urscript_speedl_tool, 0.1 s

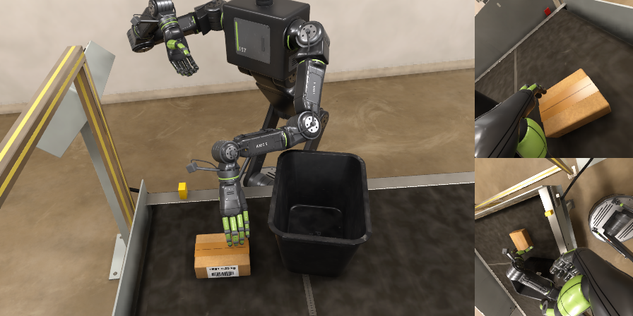R -193 561 1136, 56 13 -82, -13 99 6, 46, tips 15 17 124, 21 77 125, 4 77 125, -12 78 122, -27 80 109. L -81 909 779, -2 99 11, -13 -11 99, 96, tips 15 36 107, 21 -129 107, 4 -130 108, -13 -131 104, -31 -125 83. Camera 1012, -4 64 76, 100 6 0

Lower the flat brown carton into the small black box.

speedl(in_tool([0.000, 0.000, 0.000, 0.00, 0.00, 0.00]), a=5) # right
rq_move(134) # right
set_thumb([0.000, 0.000, 0.000]) # right
set_index([0.000, 0.000, 0.000]) # right
set_middle([0.000, 0.000, 0.000]) # right
set_ring([0.000, 0.000, 0.000]) # right
set_little([0.000, 0.000, 0.000]) # right
speedl(in_tool([0.049, -0.082, 0.011, 0.00, 0.12, 0.13]), a=5) # left
rq_move(0) # left
set_thumb([0.000, 0.000, 0.000]) # left
set_index([0.000, 0.000, 0.000]) # left
set_middle([0.000, 0.000, 0.000]) # left
set_ring([0.000, 0.000, 0.000]) # left
set_little([0.000, 0.000, 0.000]) # left
